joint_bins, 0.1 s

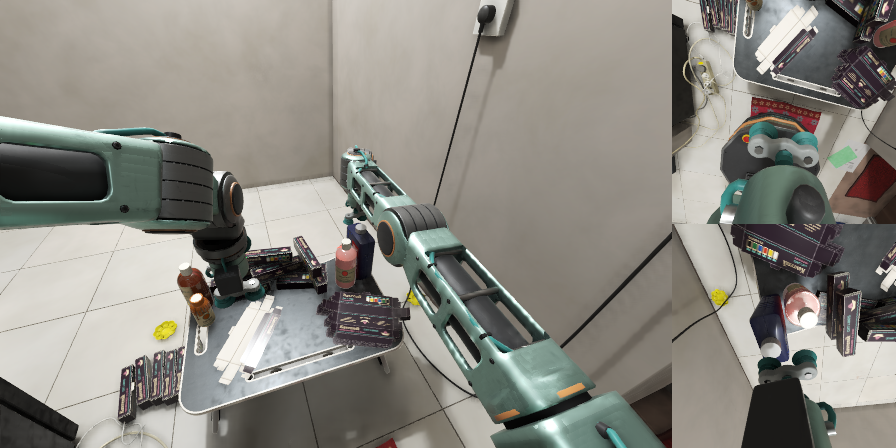R joints 100 1 4 18 27 -81 144, 755 -288 499, 1 0 -100, -16 99 0, 40. L joints 153 0 43 106 29 -50 17, 457 38 618, 0 0 -100, 0 -100 0, 40. Torso joints 171. Camera 133 -26 987, 76 -24 -60, -31 -95 0

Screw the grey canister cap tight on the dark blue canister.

138 128 130 139 135 130 123 255 128 128 128 128 128 128 128 255 127
